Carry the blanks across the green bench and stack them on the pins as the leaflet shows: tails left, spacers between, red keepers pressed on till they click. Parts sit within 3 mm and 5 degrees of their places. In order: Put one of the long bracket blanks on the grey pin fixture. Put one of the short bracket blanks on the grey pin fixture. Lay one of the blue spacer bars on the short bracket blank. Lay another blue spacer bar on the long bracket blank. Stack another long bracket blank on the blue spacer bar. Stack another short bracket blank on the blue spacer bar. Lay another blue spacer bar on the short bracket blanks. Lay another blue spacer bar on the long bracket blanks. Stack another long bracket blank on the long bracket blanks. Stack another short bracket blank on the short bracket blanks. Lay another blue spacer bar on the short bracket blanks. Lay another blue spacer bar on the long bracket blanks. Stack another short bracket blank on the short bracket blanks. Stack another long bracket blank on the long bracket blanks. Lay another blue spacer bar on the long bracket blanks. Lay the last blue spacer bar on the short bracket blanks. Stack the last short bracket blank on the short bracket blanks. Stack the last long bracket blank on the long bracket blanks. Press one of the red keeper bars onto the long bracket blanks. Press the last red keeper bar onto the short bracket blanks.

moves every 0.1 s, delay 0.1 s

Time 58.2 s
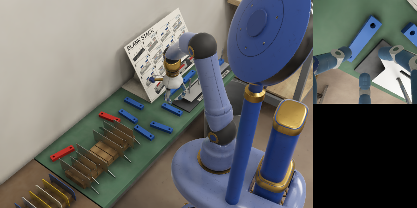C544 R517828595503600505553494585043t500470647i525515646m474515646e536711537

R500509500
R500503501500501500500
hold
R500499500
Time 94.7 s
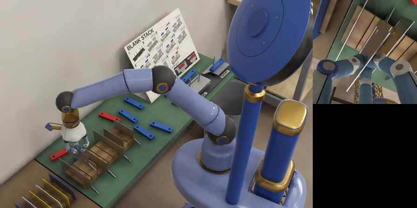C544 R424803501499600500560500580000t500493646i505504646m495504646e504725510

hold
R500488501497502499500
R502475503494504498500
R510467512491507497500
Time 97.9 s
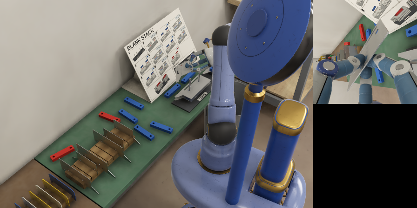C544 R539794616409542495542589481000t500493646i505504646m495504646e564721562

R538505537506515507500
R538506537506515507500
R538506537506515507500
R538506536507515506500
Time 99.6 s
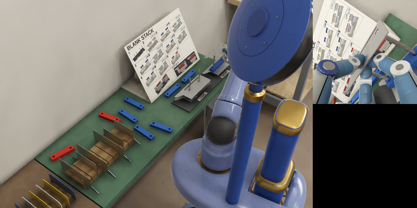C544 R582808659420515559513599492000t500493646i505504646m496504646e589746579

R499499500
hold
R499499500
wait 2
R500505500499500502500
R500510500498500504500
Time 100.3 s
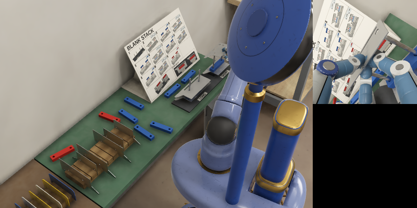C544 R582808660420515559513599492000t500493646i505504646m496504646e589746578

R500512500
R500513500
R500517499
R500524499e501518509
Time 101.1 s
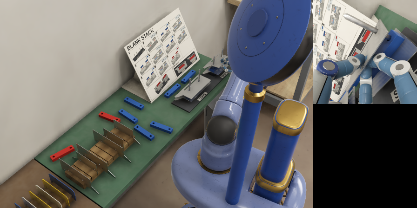C544 R582826660420514558510599490000t500493646i505504646m496504646e592758584

R500509499500500500500
hold
hold
hold
R500500500t500522486i475485479m526484478
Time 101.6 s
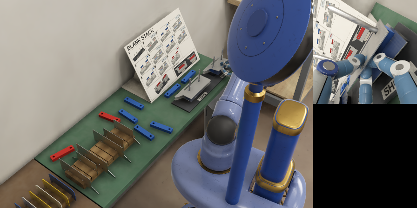C544 R582830659420514558510599490000t500493646i505504646m496504646e593762585

R500501500t500508496i491494494m510494494
Rt500499500i501500500m499500500
Rt500499500i501500500m499500500
Rt500499499i501500499m499500499
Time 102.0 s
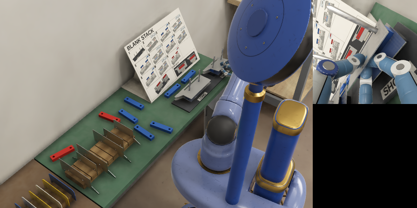C544 R582830659420514558510599490000t500492647i507505646m495505647e593762585

Rt500499499i501501499m499501499
Rt500495499i505502499m495502499
Rt500493499i508504500m493503500
Rt500494500i509504501m494502501
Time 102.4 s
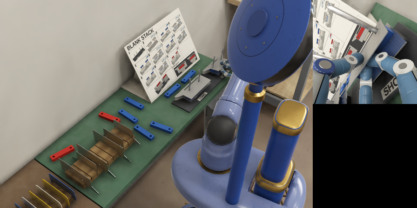C544 R582830659420514558510599490005t500489646i508506645m492506646e593762585

Rt500497501i508504502m496501501
Ri506504502
R501501500
hold
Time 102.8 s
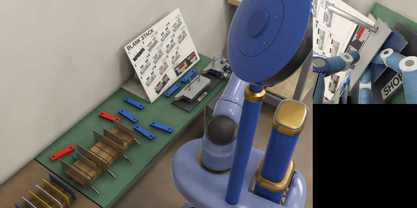C544 R582830659420514558510599490018t500483647i516508646m487509646e593762585

hold
Rm499499500
Ri501503502
R504500497i500503502
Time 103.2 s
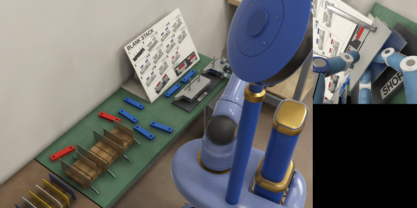C544 R582830659420514558510599490019t500483647i517508646m486509647e593762585

R512500490
R517491487498500498500t500494500i504505500m494503500
R515475489495499493500t500489500i509506499m488507500
R507462493492499488500t500488500i509504499m488507500
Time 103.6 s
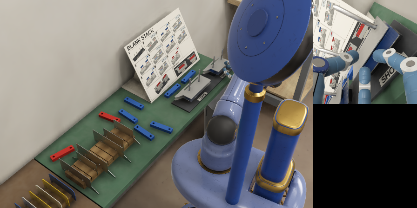C544 R587827655420517558513598488025t500480647i519512648m483510647e594761583

R499457496490499485500i506502499m493504500
R489457498489499484500
R479459498489499484500
R471465499489499484500
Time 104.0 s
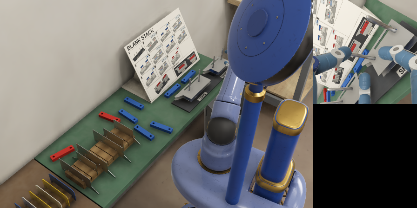C544 R585810653426542553533591475044t500470647i526515647m474515647e584741576

R464472499489499484500e455467480
R460478499489499484500
R457483499489499483500
R456488499489499483500
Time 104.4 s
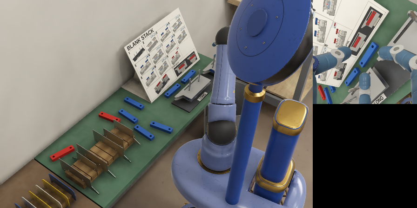C544 R570800652439566544553575461044t500470647i526515647m474515647e566726567

R454492499489499484500
R455500499489499484500
R459511499489500484500
R466523500489500484500
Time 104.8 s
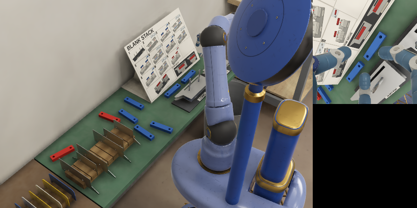C544 R551799651457585531569553451044t500470647i526515647m474515647e551721561

R474533500489499484500
R482539500489499484500
R487542500490500484500
R491542500490500484500
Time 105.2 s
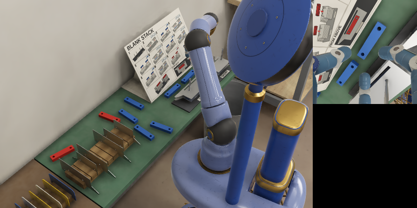C544 R542814651479596516579527445044t500470647i526515647m474515647e537727565

R494540500491499485500
R497533500492499488500
R499522500495500492500
R500512500497500496500
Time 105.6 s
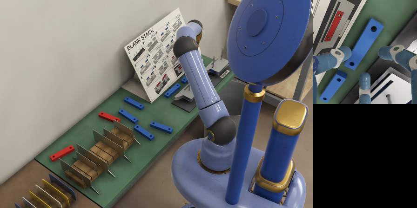C544 R540830651499600503583503444044t500470647i526515647m474515647e527741573

R499505500
hold
hold
hold
R500507500
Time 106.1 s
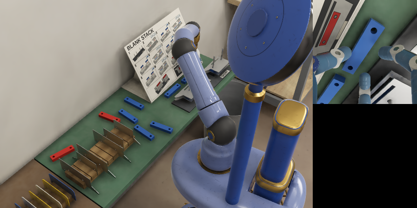C544 R540832651501600501583500444044t500470647i526515647m474515647e526744574

R500515500499500500500t500504500i498499500m503499500
R500518500t500506500i496498500m505498500
R500515500t500506500
R500509500t500506500i496497500m505497500
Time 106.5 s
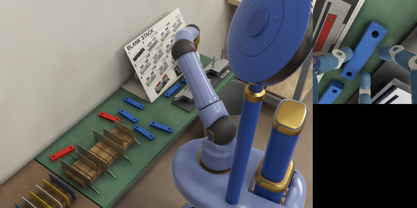C544 R540837651501600500583500444039t500473647i525514647m476514647e525746576

Rt500500499i496497500m504497500
Ri496497500m500499500
Ri495497500
Ri495497500
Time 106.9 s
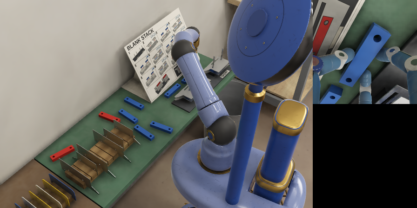C544 R540839651501600500583500444033t500474647i521513647m480513647e525747576

Rt500504499i496497498m506496498
Rt500509497i492494495m511493495
Rt500512496i489492493m515491493
Rt500512495m511492494
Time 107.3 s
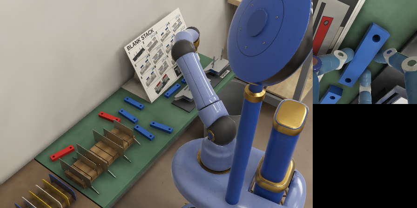C544 R540839651501600500583500444026t500475646i516511645m484511645e525747576

Rt500513495i494493496m505493497
R500498500t500512496i494494497m506493497
R500490500i496494497m505493497
R500481500
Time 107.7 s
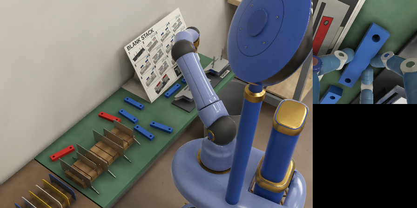C544 R540839651501600500583500444020t500475646i511510643m489510644e525747576

R500475500
R500474500
R500482501
hold
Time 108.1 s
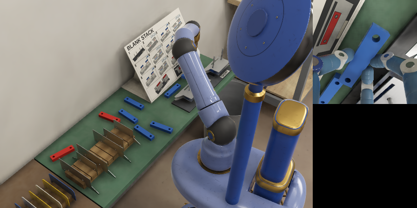C544 R540830651501600501583500444020t500475647i511510643m490510643e526743574

hold
hold
R500490499
R501478500501500501500
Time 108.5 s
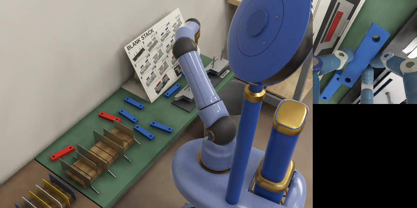C544 R540828651501600500583500444020t500475647i511510643m490510643e526742574

R505466502501501502500
R511460504501501502500
R520459507502501503500
R529462510502501503500
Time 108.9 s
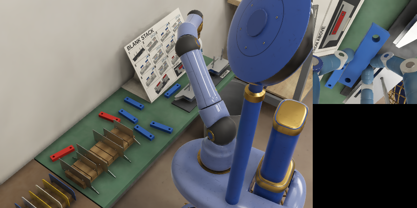C544 R543813652498600503582503443020t500475647i511510643m490510643e532736572

R536468512502501503500
R540474514502501502500
R543481514502502502500
R545489515502502503500
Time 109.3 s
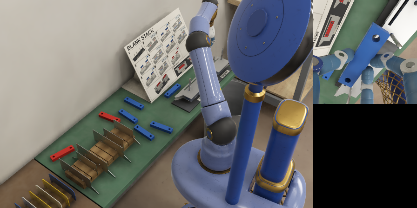C544 R556800657495600505581507442020t500475647i511510643m490510643e540736575

R542500514502501503500
R537511512502501502500
R522517507502501502500
R510518503
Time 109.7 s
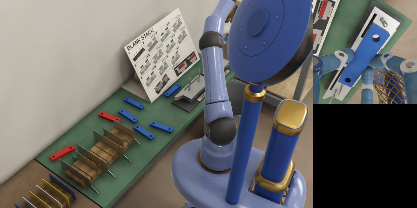C544 R576801663491599508579512440020t500475647i511510643m490510643e554742582

R502511500
R500504500501500500500
hold
hold
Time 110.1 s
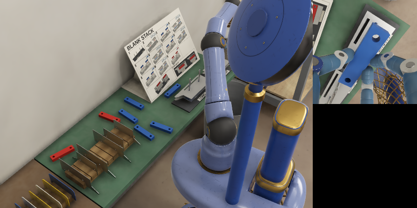C544 R577805664490599509579514440020t500475647i511510643m490510643e554743582

R499504499500500499500
R499509499
R499511499500500499500e493504502
R500513500
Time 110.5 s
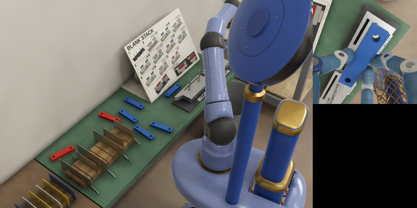C544 R577807663491599509579513440020t500475647i511510643m490510643e553743582

R500519500
R500525500
R500529500
R500529499
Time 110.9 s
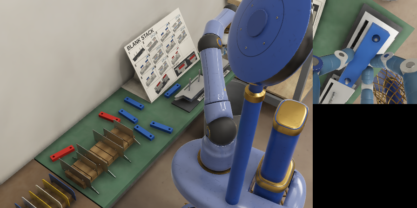C544 R577815663491599509579513440020t500475647i511510643m490510643e551745583

R500523499
R500515500
R500507500
hold
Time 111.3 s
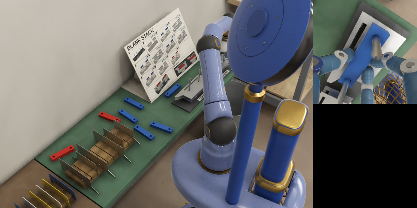C544 R577825663491599509579513440020t500475647i511510643m490510643e550748585

hold
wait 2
Rt500506498i498497499m502496499
R500499500t500501500i499500500m501500500
R500498500t500499500i501500500m499500500
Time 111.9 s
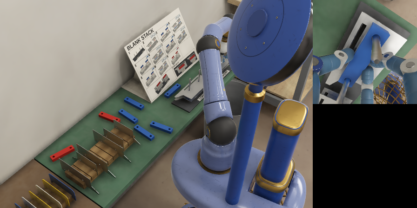C544 R577826663491599510579513440021t500474647i511511643m490511644e550748585

Rt500498500i502501500m498501500
Ri503501500
Rt500498499i503501500m497501500
Rt500493499i511504501m488504501
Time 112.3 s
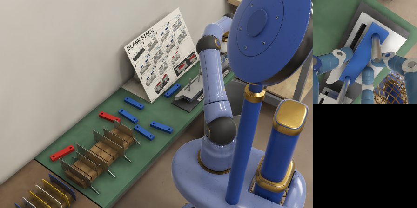C544 R577826663491599510579513440025t500472647i513512643m489512644e550748585

Rt500494499i512504502m487504502
Rt500498500i511503502m488504502
R499498500i507502502m493502502
R500490500m496501501
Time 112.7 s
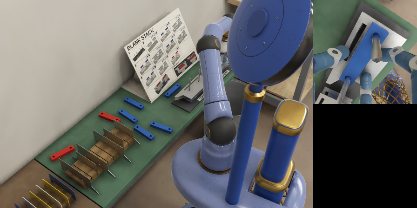C544 R577825663491599510579513440044t500467646i524515645m476516646e550748585

R500479500m497500501
R500466500
R499457499t500502500i499499500m501499500
R492456495t500503499i497497499m505497498
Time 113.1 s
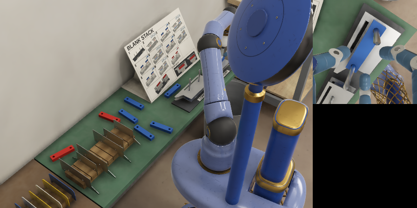C544 R576812663491599510579513440046t500469646i527516646m473516647e551744582

R483461489499501499500t500501500i499499500m501499500
R470476481498500498500t500503499i496498499m504498499
R461491475498500498500t500500501i501501501m498501501
R457499471498500498500
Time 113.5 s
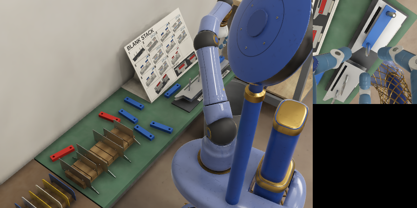C544 R567801657493599509579511440040t500471646i524514646m476514646e546737577

R457502471497500498500i502501501
R457505471
R457507472498501499500
R458509471498501498500
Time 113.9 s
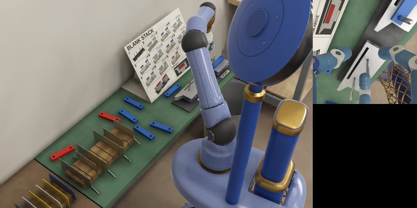C544 R548803644495600507579508439043t500470647i526515647m474515647e534728564

R459512472497500498500e476494477
R459515473497500498500
R461519474
R466526476498500499500
